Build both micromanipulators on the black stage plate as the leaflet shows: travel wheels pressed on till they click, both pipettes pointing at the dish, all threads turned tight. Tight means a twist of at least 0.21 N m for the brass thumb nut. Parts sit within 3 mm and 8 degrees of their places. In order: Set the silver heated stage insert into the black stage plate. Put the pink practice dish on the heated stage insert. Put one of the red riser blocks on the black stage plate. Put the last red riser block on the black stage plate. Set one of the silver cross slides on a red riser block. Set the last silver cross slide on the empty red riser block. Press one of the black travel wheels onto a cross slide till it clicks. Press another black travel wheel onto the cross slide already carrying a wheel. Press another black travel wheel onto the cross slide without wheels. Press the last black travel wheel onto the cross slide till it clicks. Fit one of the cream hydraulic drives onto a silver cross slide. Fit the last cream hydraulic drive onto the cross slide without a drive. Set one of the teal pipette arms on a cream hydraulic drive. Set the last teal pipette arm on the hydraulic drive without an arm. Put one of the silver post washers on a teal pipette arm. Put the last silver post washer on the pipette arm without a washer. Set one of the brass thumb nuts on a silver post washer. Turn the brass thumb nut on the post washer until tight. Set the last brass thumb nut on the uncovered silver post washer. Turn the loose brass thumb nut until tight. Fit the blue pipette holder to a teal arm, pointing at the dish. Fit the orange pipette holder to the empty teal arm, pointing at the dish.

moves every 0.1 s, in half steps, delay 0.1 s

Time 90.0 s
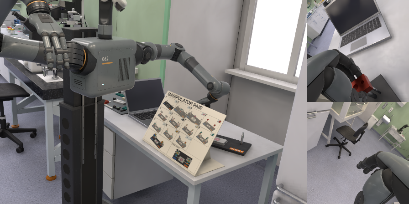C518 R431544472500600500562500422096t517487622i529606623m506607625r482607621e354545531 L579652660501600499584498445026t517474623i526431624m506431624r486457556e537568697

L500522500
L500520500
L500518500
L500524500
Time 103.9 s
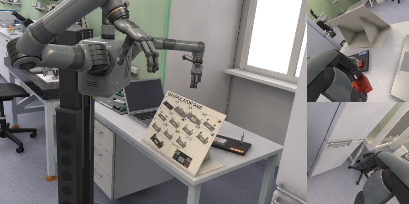C518 R479545478500600500586500448096t517487622i529606623m506607625r482607621e388547506 L582619711500600499514501599026t516473623i526431624m506431624r486457556e503560725

L498500501 B500500427
B500500432
Lt504474492 B500500438
B500500445
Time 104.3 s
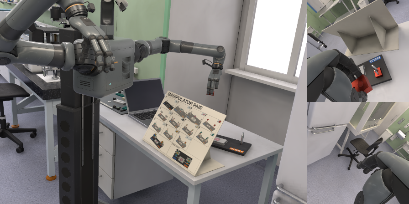C518 R453545473500600500574500433096t517487622i529606623m506607625r482607621e367547519 L597619683500600499532501595026t516473623i526431624m506431624r486457556e525560710

R502500500 B500500451
L500500502 B500500459
B500500466
B500500475
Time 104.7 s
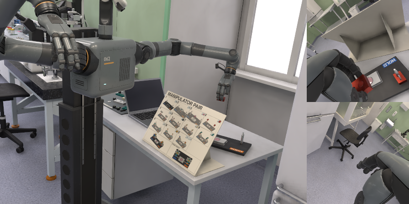C518 R434545472501600500564500423096t517487622i529606623m506607625r482607621e355546529 L606619660500600499545501589026t517474623i526431624m506431624r486457556e537560698

L500498502t503475492m500513495 B500500483
R502500502e499490508 L498500504 B500500492
hold
L500500502
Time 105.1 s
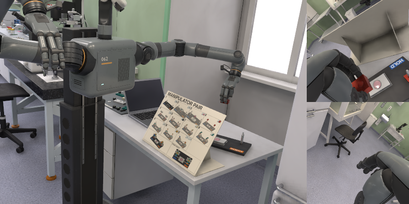C518 R428545472500600500561500421096t517487622i529606623m506607625r482607621e353545533 L608619653500600499549501587026t517474623i526431624m506431624r486457556e539559695

hold
R500500498
hold
hold
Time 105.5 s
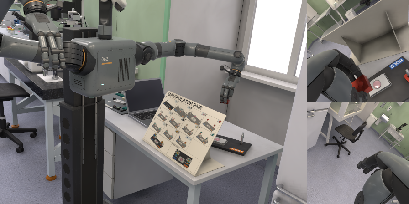C518 R428545472500600500561500421096t517487622i529606623m506607625r482607621e353545533 L608619653500600499549501587026t517474623i526431624m506431624r486457556e539559695

hold
L494494497500498500500
L486490483502494500500
L480496450502486500500
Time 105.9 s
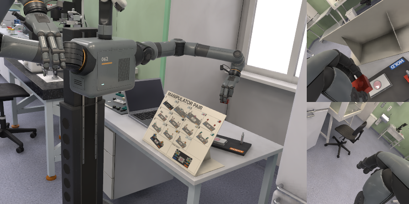C518 R428544473500600500561500421096t517487622i529606623m506607625r482607621e353545533 L606618652500600500547500588026t517474623i526431624m506431624r486457556e538557696

L481504416500474500500
L493514402500454500500e498478500
L507524405500438500500
L523532421500430500500
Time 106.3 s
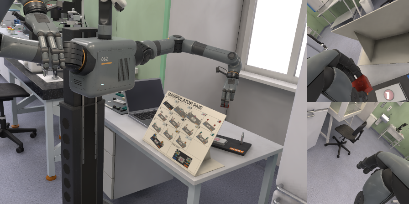C518 R428545472500600500561500421096t517487622i529606623m506607625r482607621e353545533 L605622630500600501511499599026t517474623i526431624m506431624r486457556e537553696

L540538441500428500500
L552542462500426498500
L560548481500426496500
L566550497500428496500
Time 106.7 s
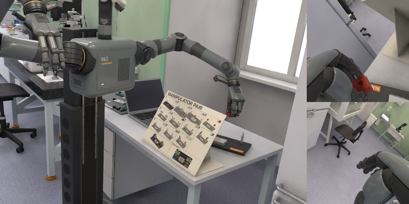C518 R428545472500600500561500421096t517487622i529606623m506607625r482607621e353545533 L615630624499600501464498593026t517474623i526431624m506431624r486457556e540552693

L567552507498428498500
L566558515498432498500
L561560519500438496500
L544554517502454496500
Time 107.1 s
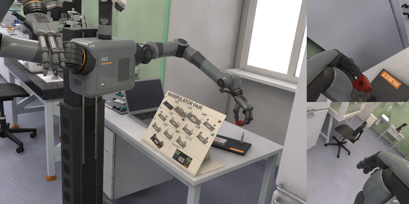C518 R428545472500600500561500421096t517487622i529606623m506607625r482607621e353545533 L629644626499600500421499562026t517474623i526431624m506431624r486457556e543562692

L528544513502470496500
L513526509
L504508504500496498500
hold
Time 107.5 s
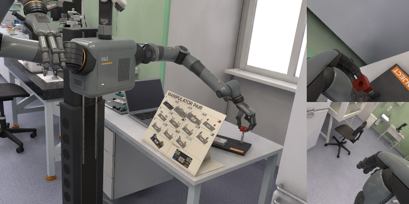C518 R428545472500600500561500421096t517487622i529606623m506607625r482607621e353545533 L632648628500600500416500554026t517474623i526431624m506431624r486457556e543569691

hold
L502502502502500498500
L502506502
L500514502500500498500
L500520502
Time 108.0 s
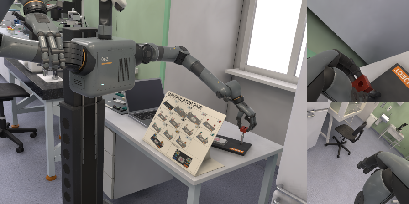C518 R428545472500600500561500421096t517487622i529606623m506607625r482607621e353545533 L632649628501600500416500554026t517474623i526431624m506431624r486457556e543570691

L500524500
L500522500
L500520500
L500520500
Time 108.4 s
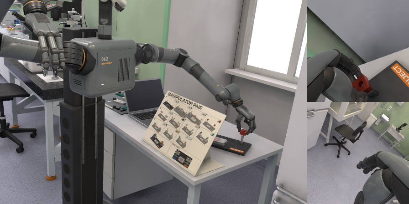C518 R428545472500600500561500421096t517487622i529606623m506607625r482607621e353545533 L632655628501600500416501554026t517474623i526431624m506431624r486457556e543574690

L500524500
L500530500
L500534500
L500534500
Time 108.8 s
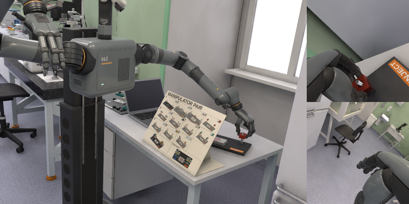C518 R428545472500600500561500421096t517487622i529606623m506607625r482607621e353545533 L632661628501600500416501554026t517474623i526431624m506431624r486457556e543579689

L500534500
L500534502
L500524502
L502512500t502481495i499510498m500510497
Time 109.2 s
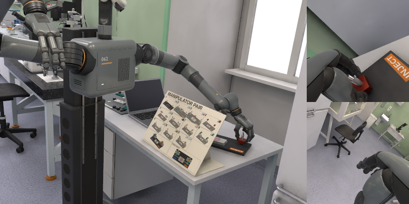C518 R428545472500600500561500421096t517487622i529606623m506607625r482607621e353545533 L632668628501600500416501554026t517474623i526431624m506431624r486457556e543583687

Lt500494499i500503499m500503499
L500502500t500501500i500499500m500499500
L500502502i500498500m500498500
Lt500501500i500498500m500498500
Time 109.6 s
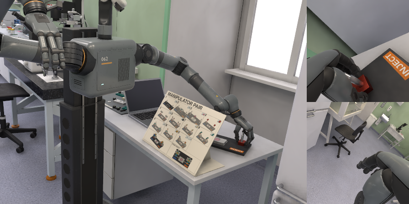C518 R428545472500600500561500421096t517487622i529606623m506607625r482607621e353545533 L632669628501600500416501554031t517476624i526429624m506429624r486457556e543584686

Lt500501500i500498500m500498500
Lt500506500i500496500m500496500r500501502
Lr500501505
Lt500503500i500499500m500498500r500501505
L500496498r500501506
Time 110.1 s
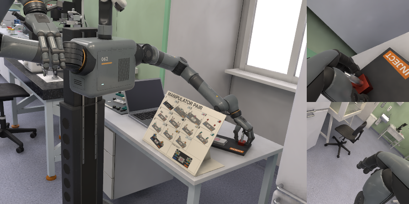C518 R428545472500600500561500421096t517487622i529606623m506607625r482607621e353545533 L632669628501600500416501554039t517481624i526425624m506426624r487459560e543584686

L500482498r500501505
L502462502t500502500i500497500m500498500r500501504
L511434511t500508500i501492500m500492500
L523414522t500509500i501491500m500491500r500500501
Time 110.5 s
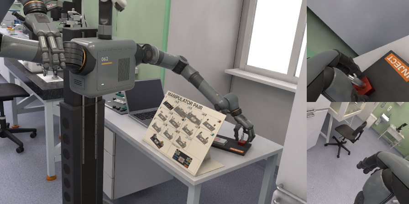C518 R428545472500600500561500421096t517487622i529606623m506607625r482607621e353545533 L633661629502600500416501554045t517484624i526422624m506423625r487460566e543578688

L539402524500500502500m500494500
L552400518
L559404505500500502500t500501500
L553418492
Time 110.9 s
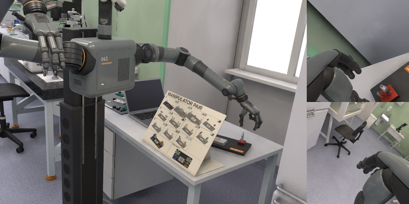C518 R428545472500600500561500421096t517487622i529606623m506607625r482607621e353545533 L642642633501600500416501554057t517490624i527417624m506417625r487460566e546569687

L540444483500500502500
L526470481
L513488487
hold
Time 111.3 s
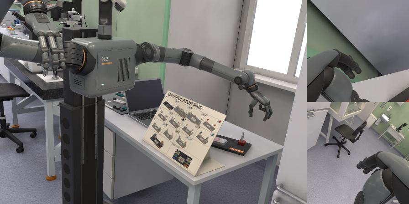C518 R428545472500600500561500421096t517487622i529606623m506607625r482607621e353545533 L650632629500600500416500554057t517490624i527416624m506417625r487460566e550570682

hold
hold
B500500502
B500500507
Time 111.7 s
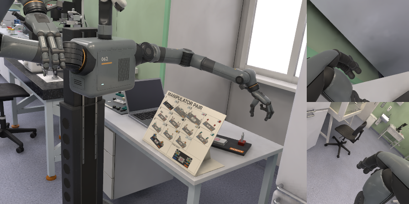C518 R428545472500600500561500421096t517487622i529606623m506607625r482607621e353545533 L650631629500600500416500554057t517490624i527416624m506417625r487460566e550570682

B500500516
B500500526
R502498502e501508492 L500500504 B500500535
B500500542
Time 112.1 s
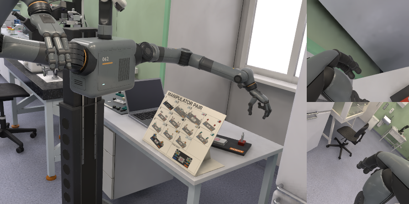C518 R436545472501600500565500424096t517487622i529606623m506607625r482607621e358546527 L648631641500600500413500550057t517490624i527416624m506417625r487460566e545570689

R502500500 B500500549
L500500502 B500500555
B500500561
B500500566
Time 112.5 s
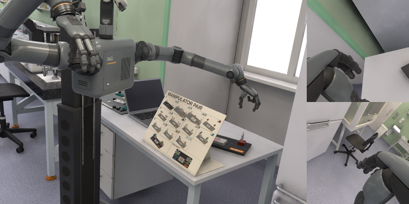C518 R461545473500600500577500437096t517487622i529606623m506607625r482607621e374546514 L640631677500600500406500534057t517490624i527416624m506417625r487460566e531570705

R502500502 L500500502 B500500571
B500500576
L500500502 B500500580
B500500582
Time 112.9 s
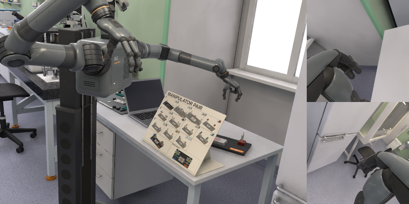C518 R487545480500600500588500453096t517487622i529606623m506607625r482607621e397546502 L624631715500600500401500515057t517490624i527416624m506417625r487460566e508570724

L497500501 B500500583
B500500583
B500500584
B500500582
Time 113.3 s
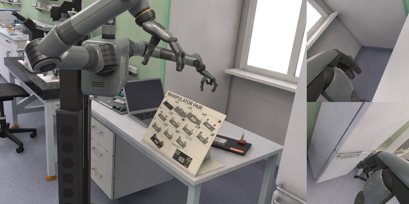C518 R522545499500600500598500479096t517487622i529606623m506607625r482607621e426546495 L588632763500600500401500487057t517490624i527416624m506417625r487460566e478570737

B500500580
B500500577
B500500574
B500500569
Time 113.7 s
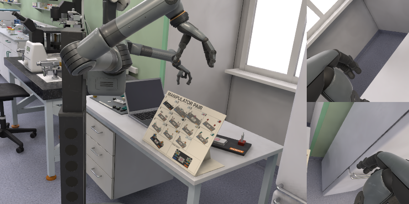C518 R543545519500600500600500500096t517487622i529606623m506607625r482607621e453546495 L554632790500600500406500467057t517490624i527416624m506417625r487460566e448570743

L501500499 B500500563
B500500557
B500500551
R499500498 L502498499 B500500544
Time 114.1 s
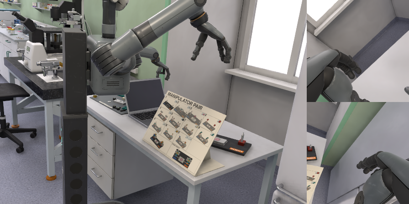C518 R560545542500600500598500520096t517487622i529606623m506607625r482607621e474546500 L516632810500600500414500448057t517490624i527416624m506417625r487460566e425570743

B500500536
B500500527
R501500497 L502500499 B500500519
R500500496 B500500511
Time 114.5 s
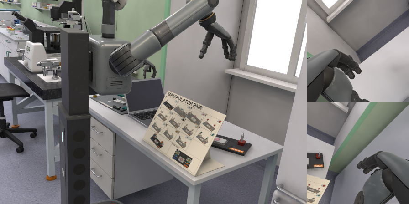C518 R566545553500600500596500529096t517487622i529606623m506607625r482607621e484546503 L498632816500600500419500441057t517490624i527416624m506417625r487460566e414570741

Re491496500 L504500498
hold
hold
hold
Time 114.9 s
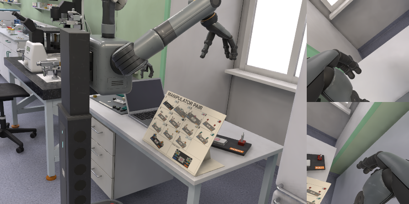C518 R566545553500600500596500529096t517487622i529606623m506607625r482607621e483545504 L497632816500600500420500440057t517490624i527416624m506417625r487460566e413571741

R500500500 L496508484500506500500
L489518465500512500500
L467536443499522498500
L447552426499532498500
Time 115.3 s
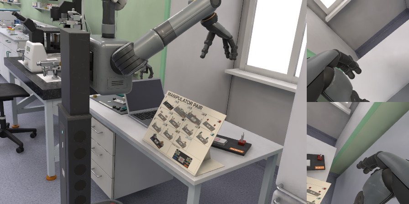C518 R566545553500600500596500529096t517487622i529606623m506607625r482607621e483545504 L492638807500600500413500451057t517490624i527416624m506417625r487460566e407568739

L439564415500540500500
L439570410500542500500
R501500502 L446576411497540499500
L459578420497536499500
